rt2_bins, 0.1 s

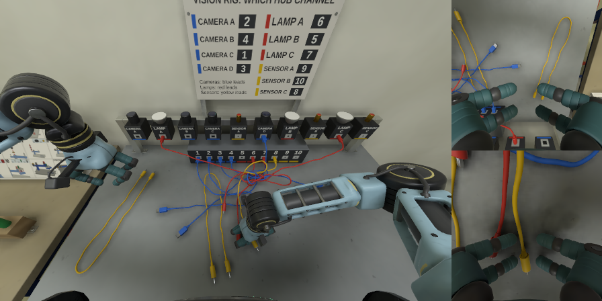R 275 -86 -3, 0 -1 -100, 33 -94 1, 24, tips 19 -20 109, 19 20 109, -19 21 109, -19 -21 109. L 346 288 236, -1 0 -100, 0 100 0, 25, tips 19 21 109, 19 -21 109, -19 -21 109, -19 21 109. Base. Head 0 47. Camera 133 1 574, 68 0 -73, 0 -100 0

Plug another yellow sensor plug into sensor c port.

0 128 128 128 128 128 128 200 128 128 128 128 128 128 128 128 128 128 128 128 128 128 128 128 128 128 196 128 128 128 128 128 128 128 128 128 128 128 128 128 128 128 128 128
